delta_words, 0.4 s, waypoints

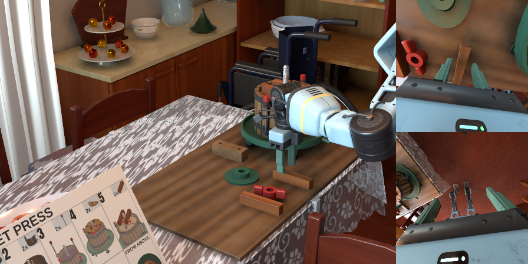R 633 488 2079, 0 100 0, 80 0 60, 110. L 226 843 1578, 2 100 -1, 64 0 77, 46. Base. Camera 906, -1 42 91, 100 3 0

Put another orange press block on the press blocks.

R right 0 L left 1 down 24 away 2 tipaway 1 tipleft 1 B500500500
